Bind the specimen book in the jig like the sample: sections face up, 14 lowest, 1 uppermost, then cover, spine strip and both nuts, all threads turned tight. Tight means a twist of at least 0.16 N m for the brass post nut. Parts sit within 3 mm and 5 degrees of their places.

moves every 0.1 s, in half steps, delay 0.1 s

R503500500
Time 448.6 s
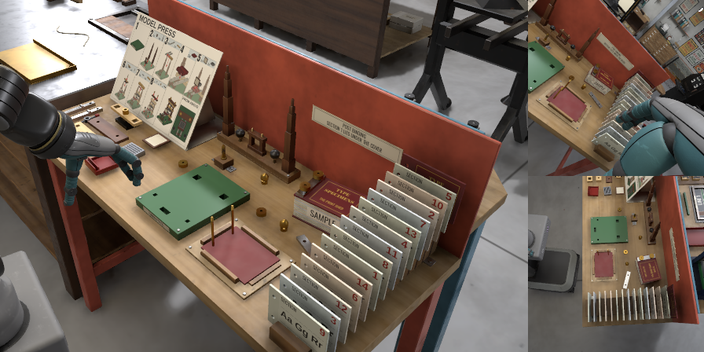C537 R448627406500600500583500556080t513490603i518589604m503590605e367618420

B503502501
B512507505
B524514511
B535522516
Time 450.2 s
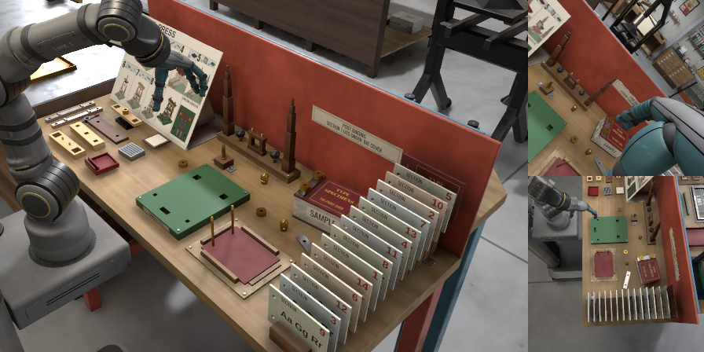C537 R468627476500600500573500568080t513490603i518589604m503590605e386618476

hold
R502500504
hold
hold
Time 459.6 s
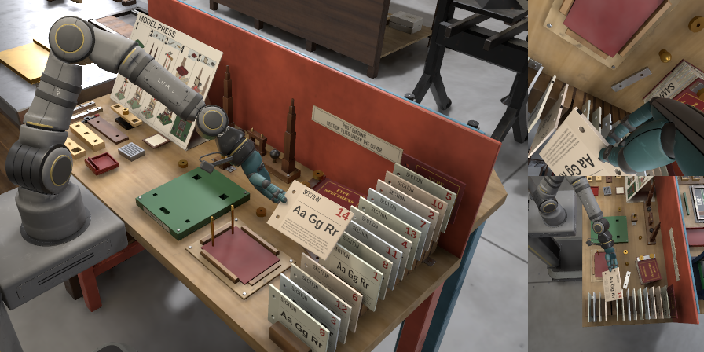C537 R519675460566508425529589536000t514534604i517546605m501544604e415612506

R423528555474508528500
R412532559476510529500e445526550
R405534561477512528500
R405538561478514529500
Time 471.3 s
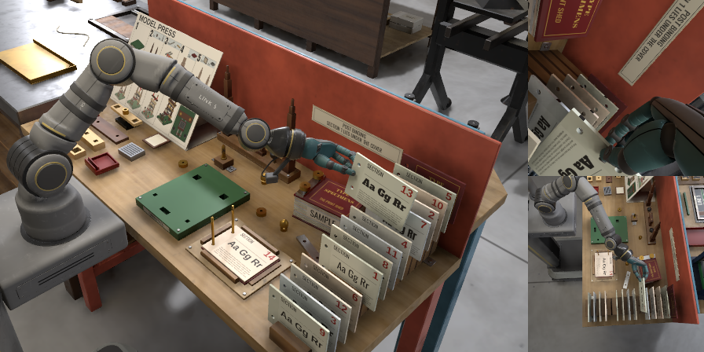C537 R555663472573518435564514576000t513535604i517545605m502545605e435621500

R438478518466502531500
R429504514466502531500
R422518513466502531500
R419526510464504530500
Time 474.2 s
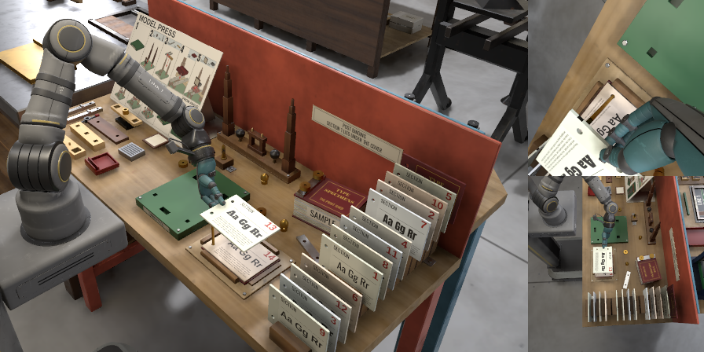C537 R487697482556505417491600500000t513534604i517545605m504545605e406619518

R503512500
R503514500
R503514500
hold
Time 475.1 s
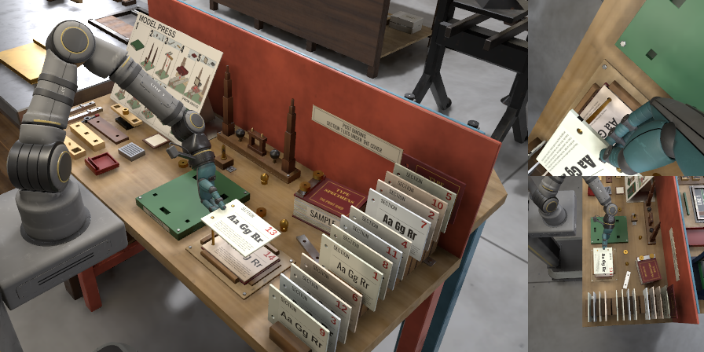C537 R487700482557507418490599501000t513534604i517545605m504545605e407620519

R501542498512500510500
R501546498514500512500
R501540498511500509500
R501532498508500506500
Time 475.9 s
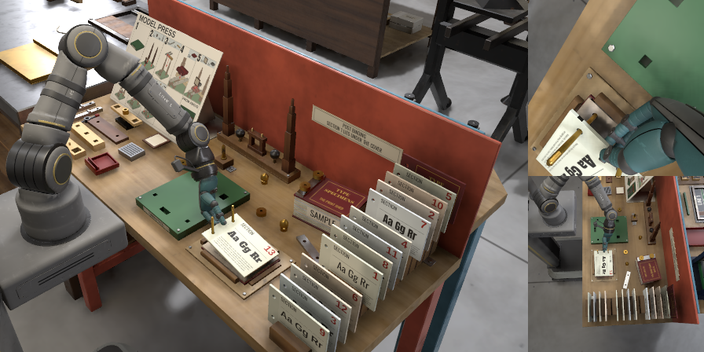C537 R487711481556519419481598510000t513534604i517545605m504545605e414621518

hold
Rt501525487i499484492m500491495
Rt500509497i500494498m500497499
Rt500499500i500501500m500501500
Rt500499500
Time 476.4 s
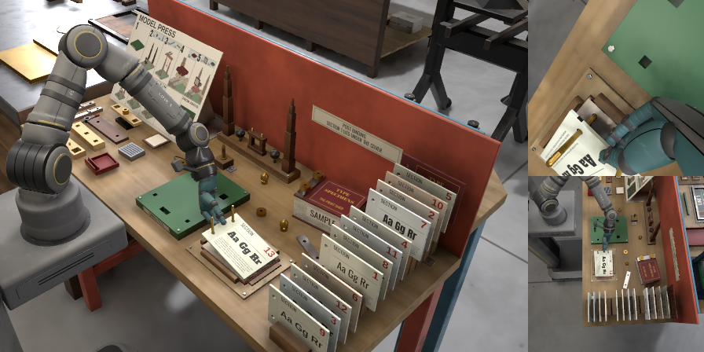C537 R487711481556519419481598510000t513533605i518546605m503545605e414621518

Rt500499500i500502500m500502500
Rt500499500i500502500m500502500
Rt500498499i500503500m501503500
hold
hold
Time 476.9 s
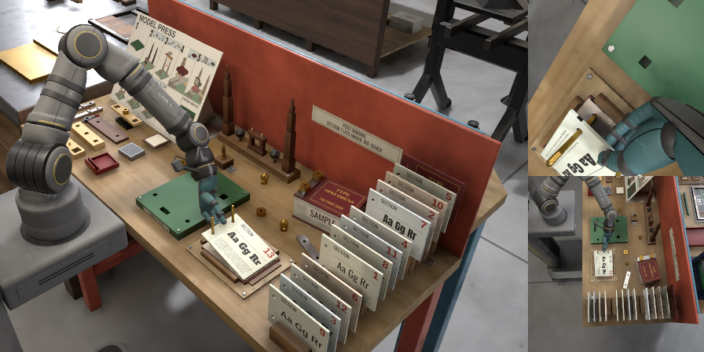C537 R487711481556519419481598510005t513531605i518549605m504548605e414621518

Rt500499500
hold
R497500503
R494500508
R488496514503500500500
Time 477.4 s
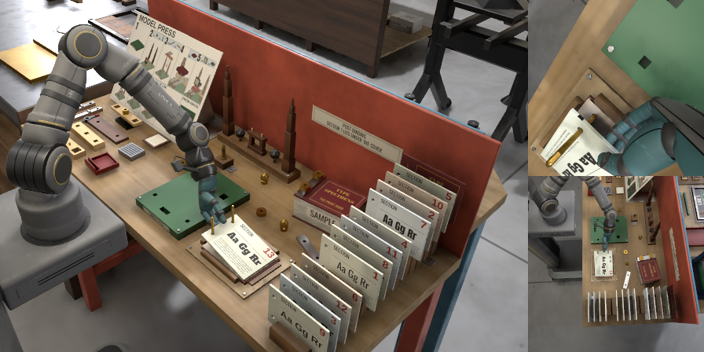C537 R487711482556519419481598510008t513529604i518550605m505550605e414621518

R486488517505502497500
R486466514510502488500e463474485
R489442509517502480500i500499500e449460471
R495422506523502472500t500499500m499500500
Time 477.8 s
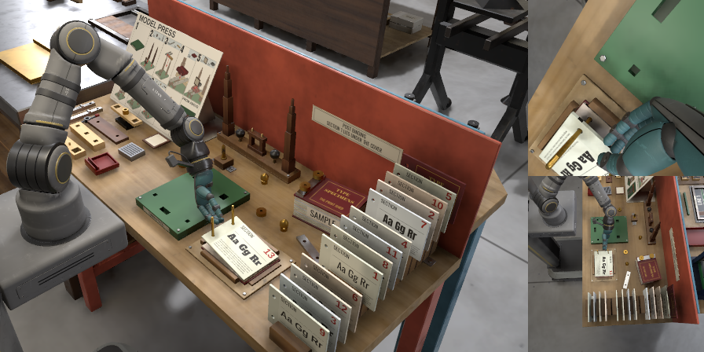C537 R485708485556520420486598514008t513529604i518550605m505550605e410619517

R500414500527502471500
R512420489528502469500m499501500
R525434476527502468500i500501500
R547456456528504466500
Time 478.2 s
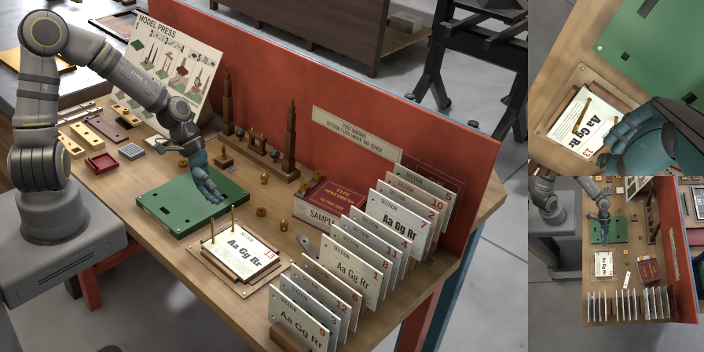C537 R485693484559523423504595531009t513528604i518549605m503550605e400609506

R564474442528504466500
R578484432528502466500
R583488429528500466500
R584490427528500466500
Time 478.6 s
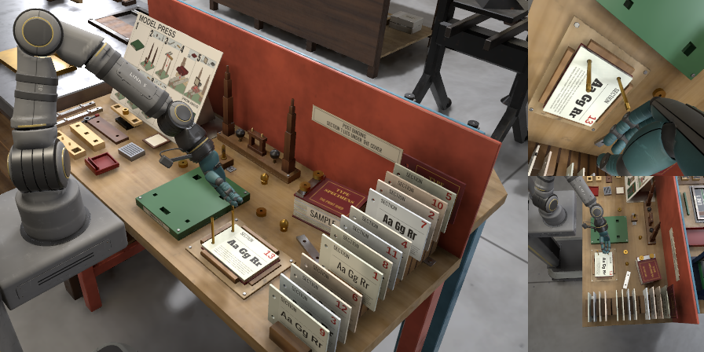C537 R497688474562524426523585547010t513528604i518550605m503551605e400607502

R581492427528502466500
R575496429528502466500
R564502433528502466500
R544510441528502466500
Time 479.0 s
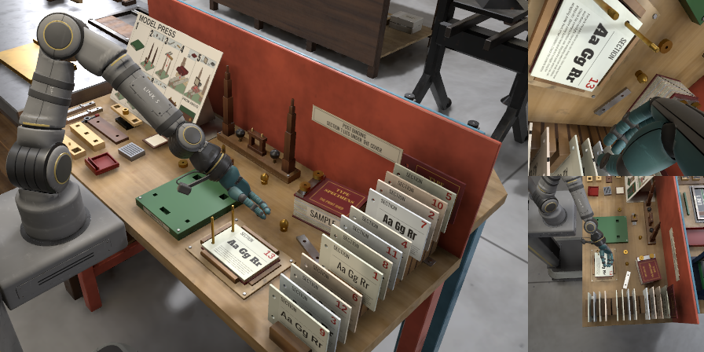C537 R512687460567524430542566562010t513528604i518550605m503551605e414611505

R528520448528502466500
R514526452528502466500
R510530454530502467500
R507530454530502467500
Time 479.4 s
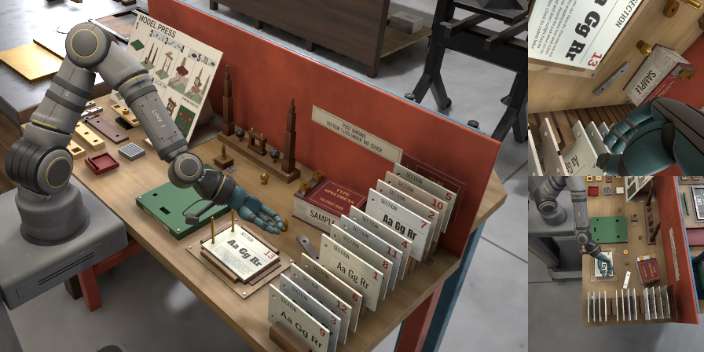C537 R516691451571522432555543571010t513528604i518550605m503551605e426617506

R506530455530502467500
R506530455530502467500
R507530457528502469500
R510530456527502471500
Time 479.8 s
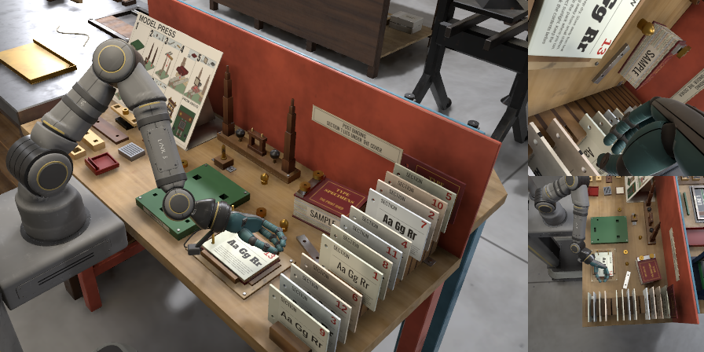C537 R517696444573520435562521576010t513528604i518550605m503551605e436623503

R513530456522502474500
R519530459515502482500
R524528462509500489500
R526520469
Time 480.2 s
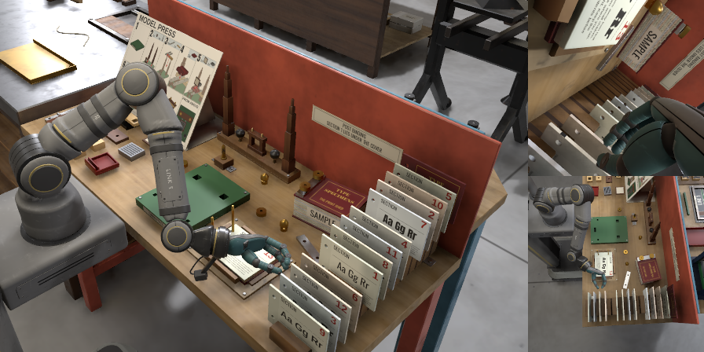C537 R520701436575517436565501576010t513528604i518550605m503551605e447632496

R523512475
R518504481
R510500488
R507498495
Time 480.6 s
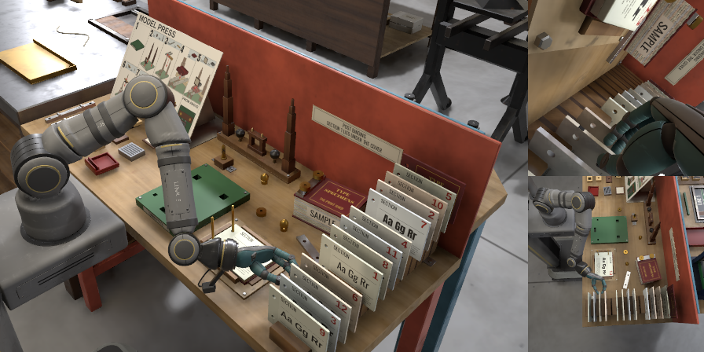C537 R524703431576517437564500577010t513528604i518550605m503551605e452637492

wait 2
R500500500
hold
Rt500502500i500498500m500497500
Rt500504500i500496500m500495500
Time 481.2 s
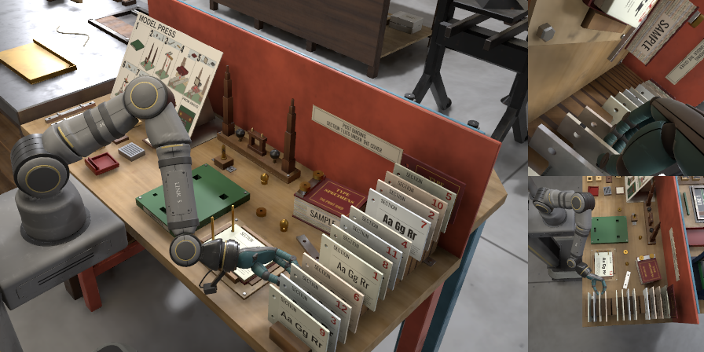C537 R524703431576517437564500577010t513528604i518550605m503550605e452637492

Ri500496500m500495500
Rt500503500i500495500m500494499
Ri500495500
Rt500499500m500499500
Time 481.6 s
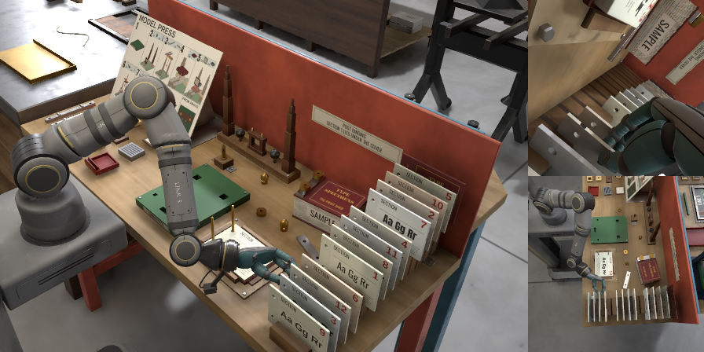C537 R524703431575517437564500577002t513531604i518546606m503545606e452637492

Rt501513495i499493496m500496498
Rt503526488i499486492m501492496
R500496500t505534480i499480488m501489493
R499486502t505532482i500480489
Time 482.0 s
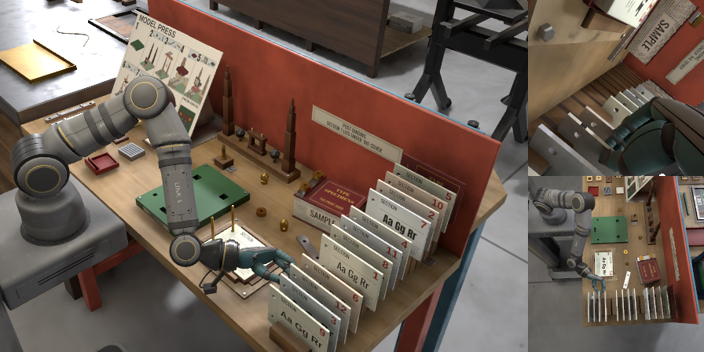C537 R524703431575517437564500577000t513533604i515544604m504544605e452637492

R498470506
R493444512
R489420517m500488493
R481404520496502505500
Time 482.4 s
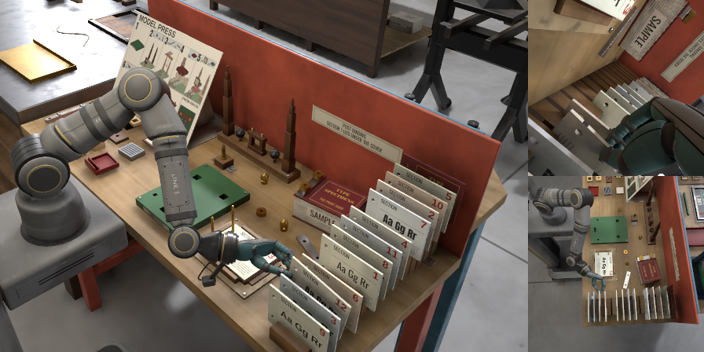C537 R523695433575517437564500577000t513533604i517544605m504544605e447630493

R477400525489502509500
R474408531482500519500
R473422532474500525500
R473446535469500531500
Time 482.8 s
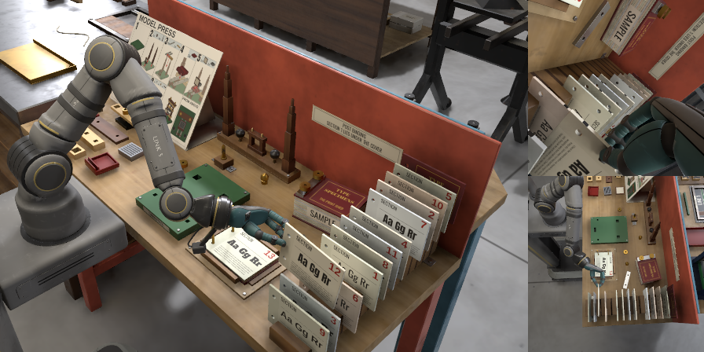C537 R519680437574518435564511576000t513534604i517544605m504544605e435618496

R472468539466502531500
R472486547466502531500
R472500552466502531500
R472506552466500531500
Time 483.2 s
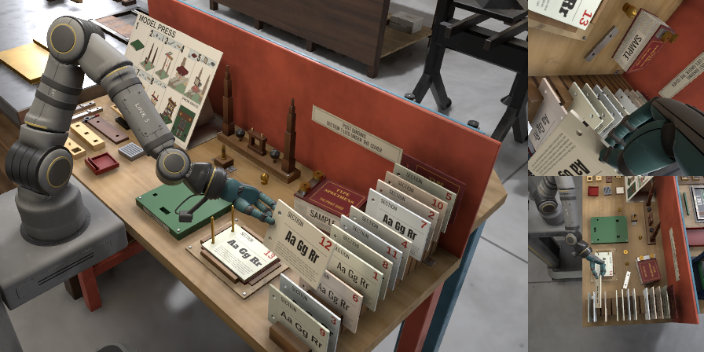C537 R513674444570518431560538570000t513534604i517544605m504544605e418609499

R472508552464500530500
R472506552464502530500
R472506552464502530500
R472508552466502531500
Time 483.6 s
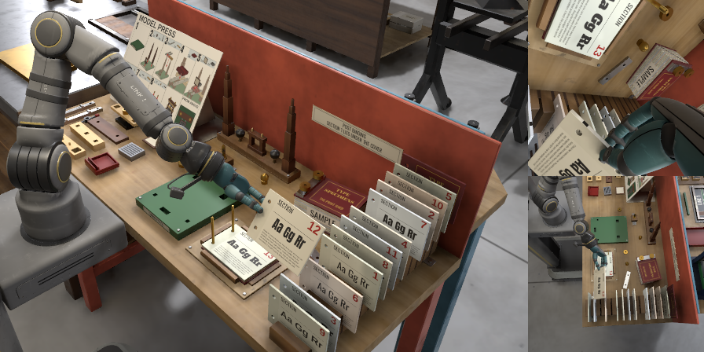C537 R508675453566516427550563559000t513534604i517544605m504544605e408609506

R472510549466502531500
R471514551467502533500
R467518548467502533500
R466522550469502534500
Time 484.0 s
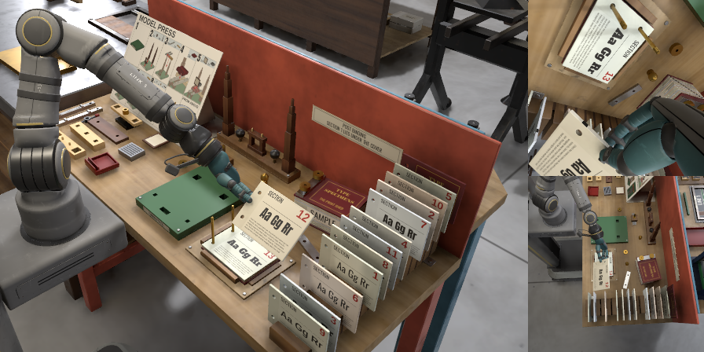C537 R501678463562512423534585541000t513533604i517544605m504544605e400607504

R466522547469502534500t503530482
R466524547469502534500
R466524547469502534500
R466524547469502534500
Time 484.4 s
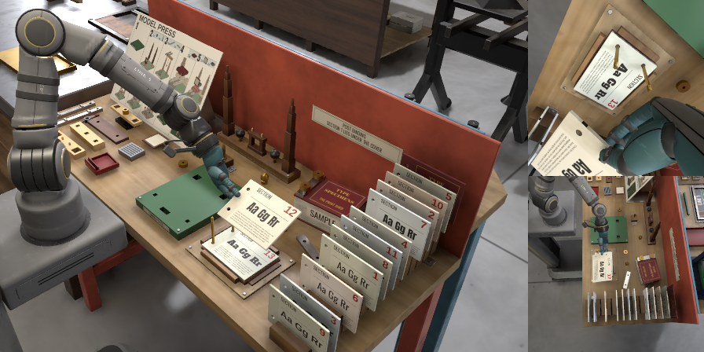C537 R496682471560510420517595525000t513534603i517544605m504544605e401607503

R466524547469502534500
R468530541472502531500
R472538537475502526500
R482550524485502518500
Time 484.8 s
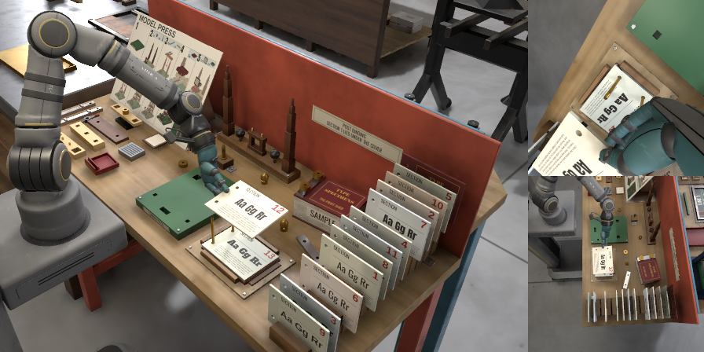C537 R489686479557506418497600506000t513534603i517544605m504544605e403610507

R491556514491502511500
R497548503
R500534500
R501518498
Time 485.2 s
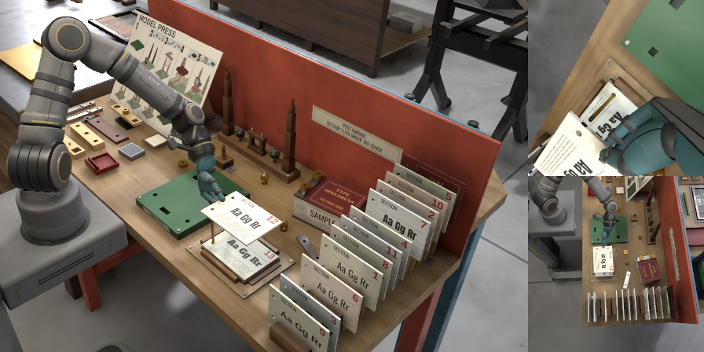C537 R487695482556505417491600500000t513534603i517544605m504544605e407616515

hold
hold
hold
hold
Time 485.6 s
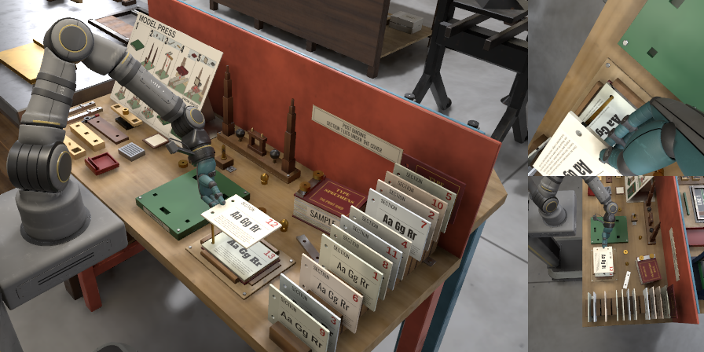C537 R487697482556505417491600500000t513534603i517544605m504544605e408617516

hold
R501500498505502504500
R501504498509502505500
R501508498509504505500
R501512498505502504500
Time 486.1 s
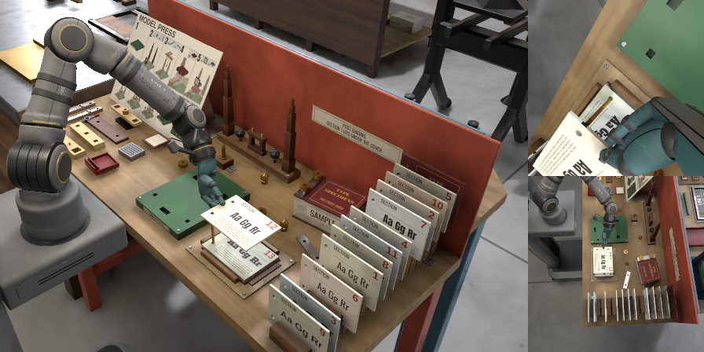C537 R487697481555509417489599504000t513534603i517544605m504544605e408616515

R502514501503502503500
R502516501502500501500
hold
hold
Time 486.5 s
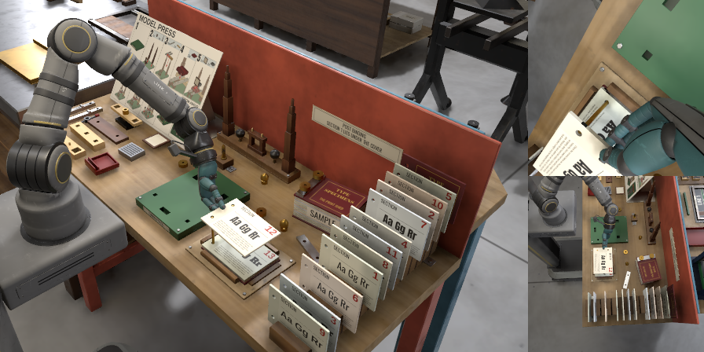C537 R487700482554512417488599506000t513534603i517544605m504544605e410617515

R501500498
hold
Rt502530483
R500502500
R500514500503500503500
R500528500506500505500
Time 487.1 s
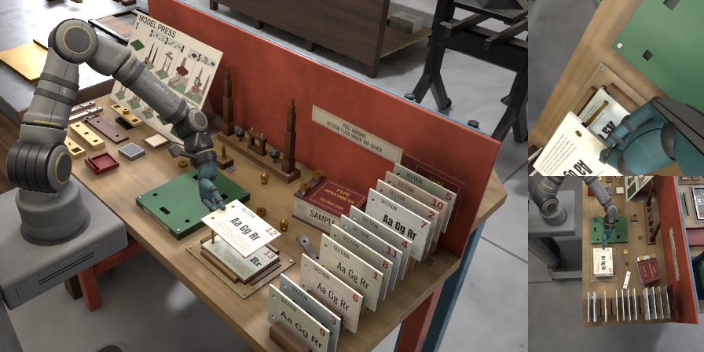C537 R487701481554512417488599506000t513534603i517544605m503544605e410617515

R501540498509500508500
R501546498511500509500
R501542498508500509500
R503534500
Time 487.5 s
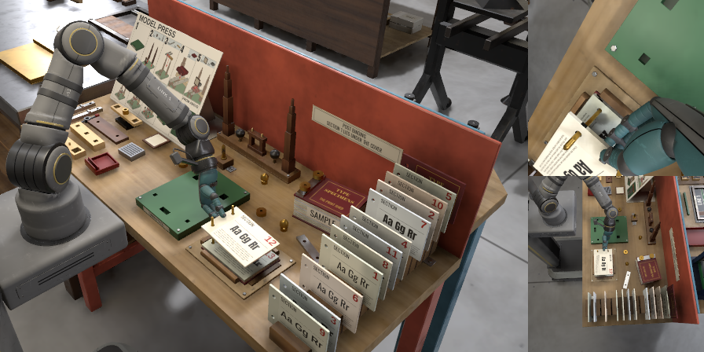C537 R487707481553518417484598510000t513534603i517544605m503544605e414618516

R502518501503500503500
hold
hold
R500500497
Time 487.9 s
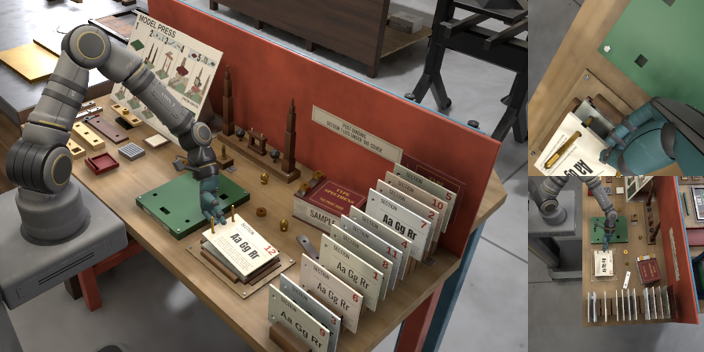C537 R487712482553521418481597513000t513534603i517544605m503544605e416620516

hold
R501500498t501523488i499484492m501491495
Rt500508497i500494498m500497499
Rt500499500i500501500m499500500
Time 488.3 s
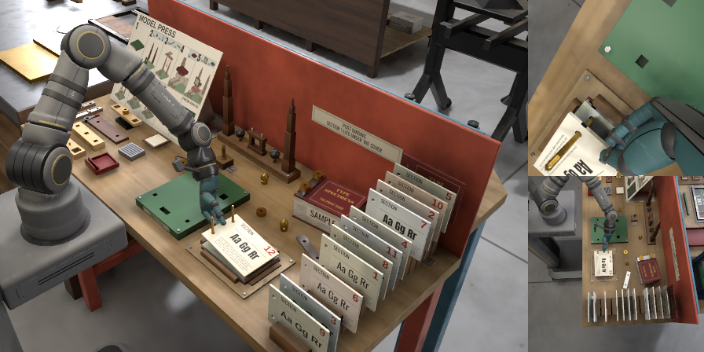C537 R487712481553521418481597513000t513533604i518544605m505544605e416620516

Rt500499500m499501500
Rt500499500i499502500m500502500
Rt500499500i500502500m500503500
Rt500498500i500503500
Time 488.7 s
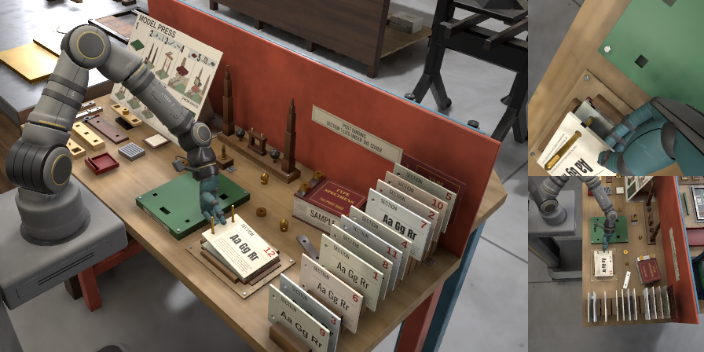C537 R487712481553521418481597513003t513531604i517546605m503546605e416620516

hold
R500500500t500499500
R497500503
R494498508
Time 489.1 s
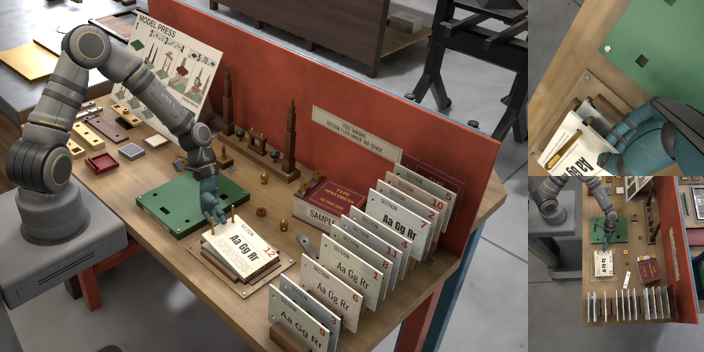C537 R487712481553521418481597513007t513529604i517549605m503548606e416620516

R488494514501500498500i500499500
R485484518504500495500
R486456517509500489500
R491428511515502482500e445450457
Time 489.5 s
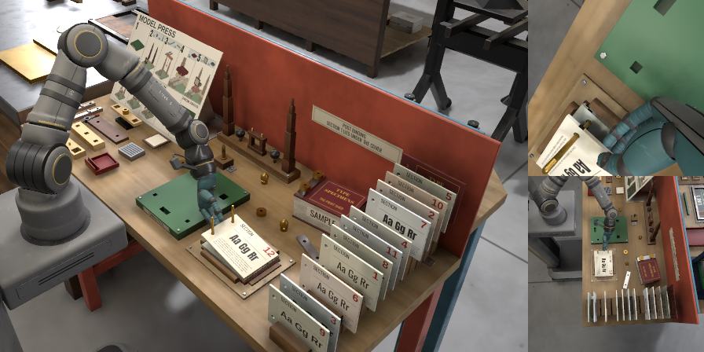C537 R485711483553521418482597514007t513529604i517549605m503549606e414619516

R500406503522502474500m500501500
R511404496526502469500i500501500m500502500
R537422490528502466500t500499500
R568446481527504465500
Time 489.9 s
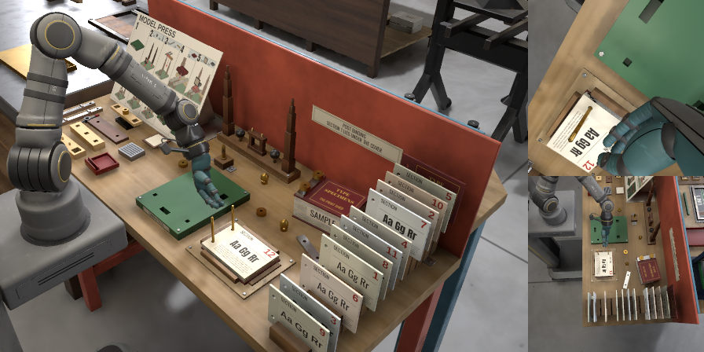C537 R485696485556523420496597526007t513529604i517549605m503549606e404609505

R594468474527504465500i500501500
R610480472524504465500
R615488468525502464500
R618490468525502464500
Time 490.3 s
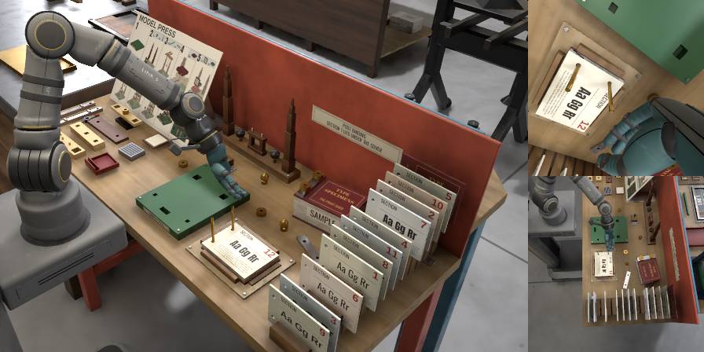C537 R499688481559525423517589542009t513528604i517550605m503550606e406607502

R616490467527502465500
R611492467527502465500
R594496469527502465500
R574500473528500466500
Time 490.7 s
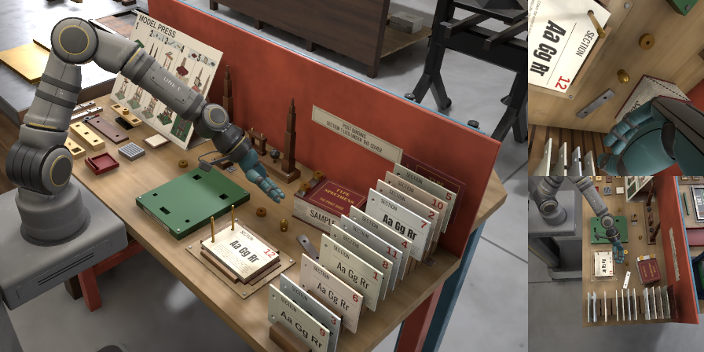C537 R522686475563523426539573556009t513528604i517550605m503551606e420614506

R556504476528500466500
R543508476528500466500
R535510477528500466500
R532508477528500466500
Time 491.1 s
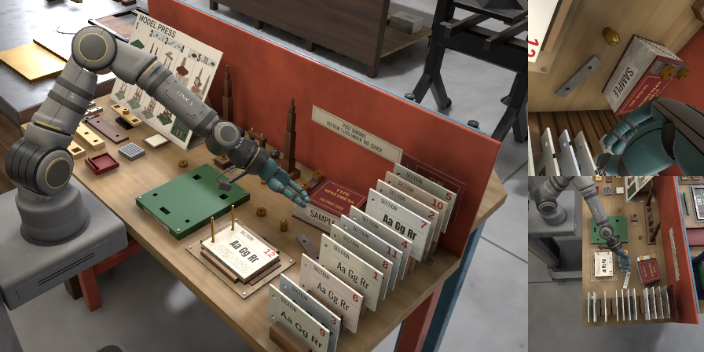C537 R532687471566523429551555566009t513528604i517550605m503551606e425619509

R532508477530500467500e539532504
R533508476530500467500e542532496
R533508476530500467500e543534492
R533508476528500466500e545538493
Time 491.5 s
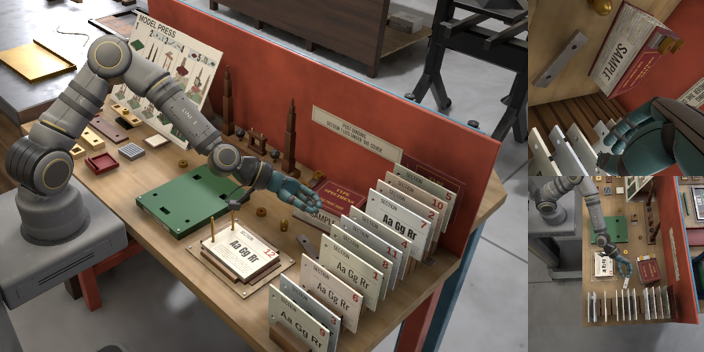C537 R538688467571521433560531573009t513528604i517550605m503551606e432625510

R533510476526500469500
R533514473522500474500
R533520470515500482500
R531522469509500489500
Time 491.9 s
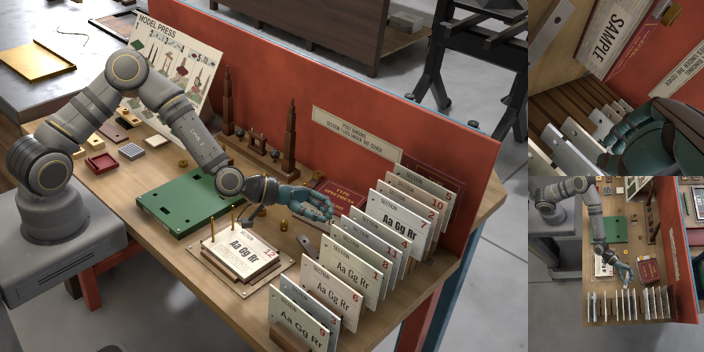C537 R545690462575518436564504576009t513528604i517550605m503551606e442634508

R529516472
R523510475
R517504483
R510502488
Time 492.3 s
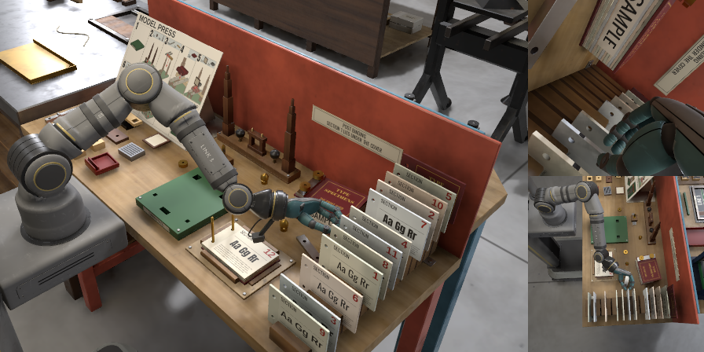C537 R549693457575517436565500576009t513528604i517550605m503551606e446637505

R505500494
hold
hold
Rt500501500i500498500m500497499
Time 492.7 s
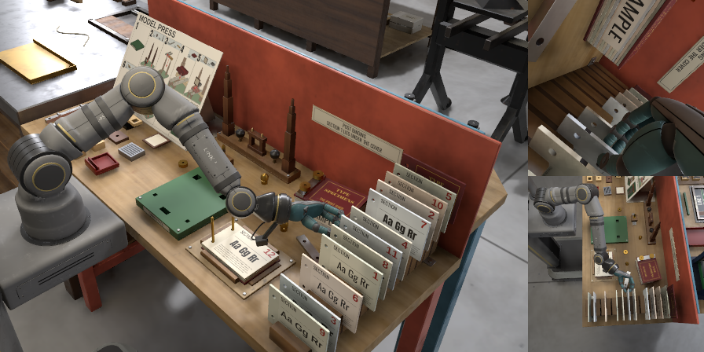C537 R550693456575517436564500576009t513528604i517550605m503550606e447638504

Rt500503500i500496500m500494499
Rt500503501i500496500m500495500
Rt500503500i500495500m500496500
Rt500504500i500495500m500496500
Rt500506498i500496499m500498499
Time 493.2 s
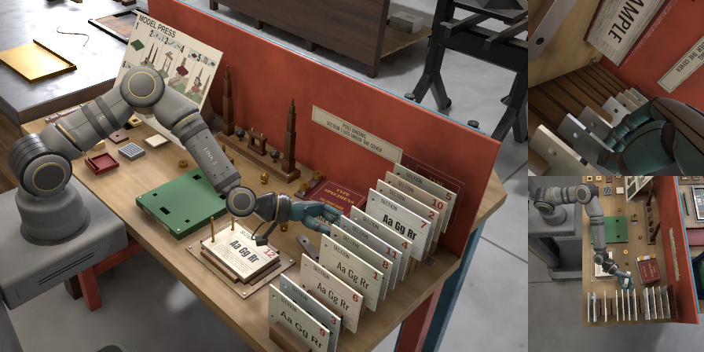C537 R550693456575517436564500576002t513530605i517546606m503545605e447638504

Rt502519492i499489494m501495496
Rt504530484i499482489m501491494
R500496500t505532481i499479488m501489494
R499486502
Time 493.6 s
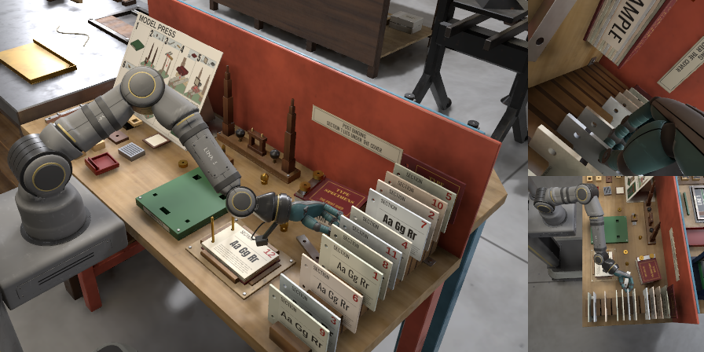C537 R550693456575517436564500576000t513533604i517544605m504545604e447638504

R496470505m499488494
R492444509t503530483
R487420515m497487493
R482402521496500505500
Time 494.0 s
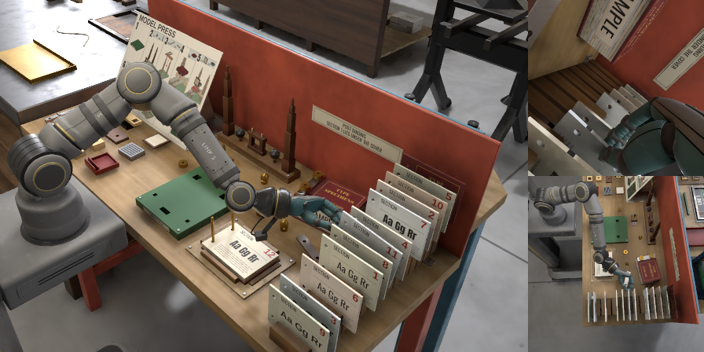C537 R550689456575517436564500576000t514534604i518544605m508545605e445635504

R475396526491500511500
R472398531482500519500t504530482m502489493
R466410534474500525500
R457438532468502528500
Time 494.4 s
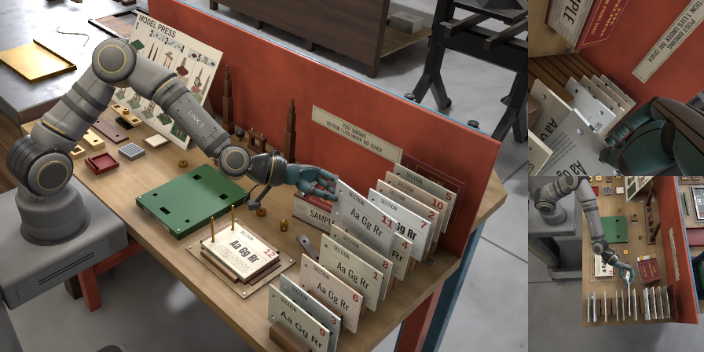C537 R545669462574518435564511576000t513534604i517545605m501543604e430617502

R447466529466502531500i499478488m503491495
R439494527466502531500
R431510526466502531500
R429520526466502531500
